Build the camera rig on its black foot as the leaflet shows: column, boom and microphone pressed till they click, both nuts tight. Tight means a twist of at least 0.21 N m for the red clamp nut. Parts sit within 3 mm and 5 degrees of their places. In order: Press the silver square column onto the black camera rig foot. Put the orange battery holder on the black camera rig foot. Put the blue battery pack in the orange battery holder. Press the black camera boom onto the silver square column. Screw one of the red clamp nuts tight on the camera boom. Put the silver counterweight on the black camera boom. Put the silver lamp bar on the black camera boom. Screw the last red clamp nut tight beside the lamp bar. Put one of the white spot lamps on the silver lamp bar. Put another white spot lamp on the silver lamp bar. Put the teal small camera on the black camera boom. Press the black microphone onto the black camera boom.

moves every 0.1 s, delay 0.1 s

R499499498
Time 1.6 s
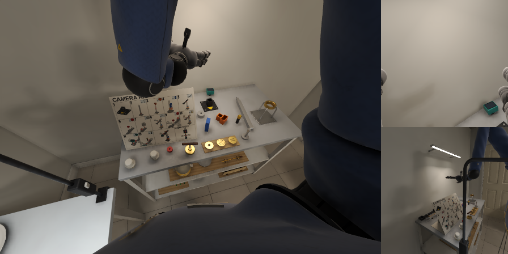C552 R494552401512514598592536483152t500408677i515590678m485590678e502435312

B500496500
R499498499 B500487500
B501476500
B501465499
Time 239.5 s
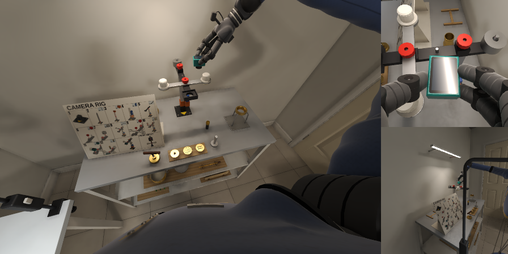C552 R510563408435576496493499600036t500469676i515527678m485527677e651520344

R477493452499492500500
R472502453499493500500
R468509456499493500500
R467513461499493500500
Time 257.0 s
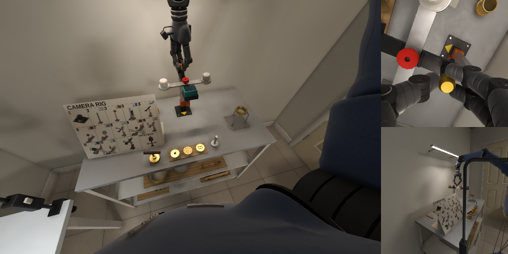C552 R487573405499600504443497582008t500483675i515510677m485517677e584462354

R499497499
R499496499
R499496499
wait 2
Rt500512495i500491496m500490496
R499498499t500499500i500499500m500499500
Rt500499500i500501500m500501500
Rt500498500i500503500m500503500
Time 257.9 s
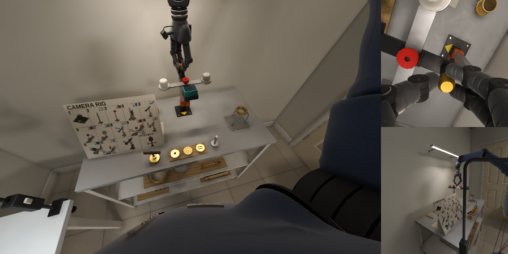C552 R488572405499600504443497582011t500481676i515511678m485518678e584462354

R499494498t500497500i500504500m500504500
R499488498t500494500i500512500m500506500
R501477495t500493500i500514500m500506500
R503468489t500497500i500509500m500503500e504486486
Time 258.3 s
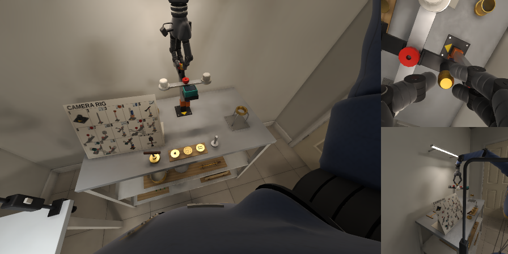C552 R488567405499600504443496582025t500475676i515521677m485524678e585460352

R505464482503500501500t500499500e513483480
R508466475506500502500t500500501e524486478
R511473471510500504500e536492478
R512480470513500505500e543497477
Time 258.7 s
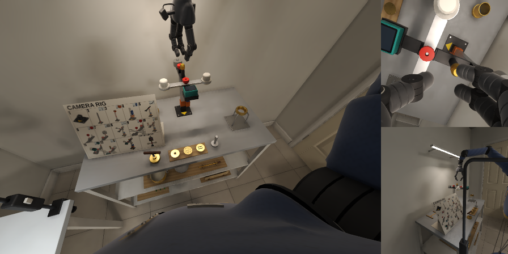C552 R492554396496599513443487581029t500474676i515525678m485525678e596453342

R512485469515500507500e545500476
R511487469516500507500e544502475
R511487470516500507500e540503476
R509488472515499506500e535503478
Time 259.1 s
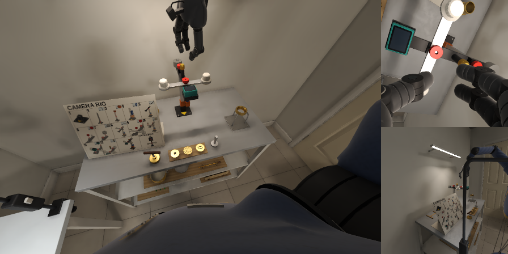C552 R497548384486592537446461575029t500474677i515525678m485525678e613453331

R507491479511499504500e526503484
R504494486506500503500e517504490
R501497493503500502500
hold
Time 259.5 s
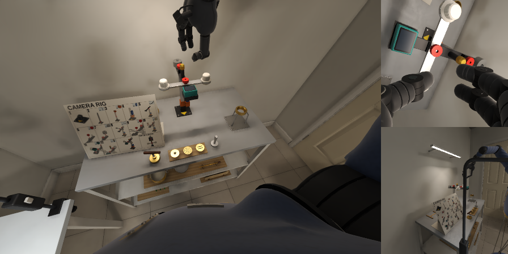C552 R499545378481586548448450569029t500474677i515525678m485525678e620453325

hold
hold
hold
hold
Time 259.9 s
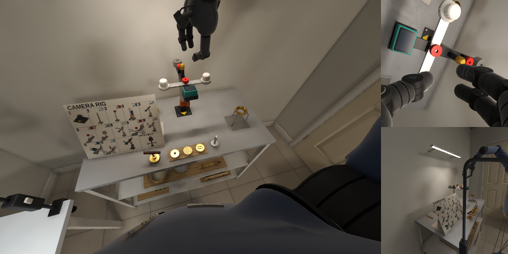C552 R499545378480586548448450569029t500474677i515525678m485525678e620453325

hold
hold
hold
hold
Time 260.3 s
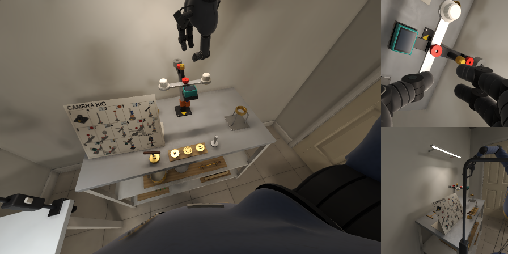C552 R499545378480586548448450569029t500474677i515525678m485525678e620453325

hold
hold
hold
hold
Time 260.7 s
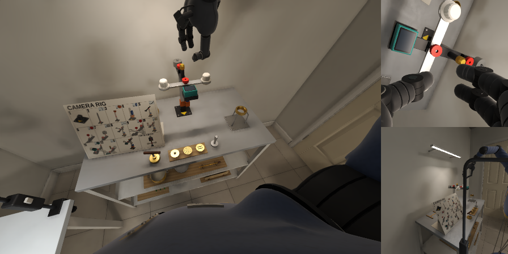C552 R499545378480586548448450569029t500474677i515525678m485525678e620453325

done
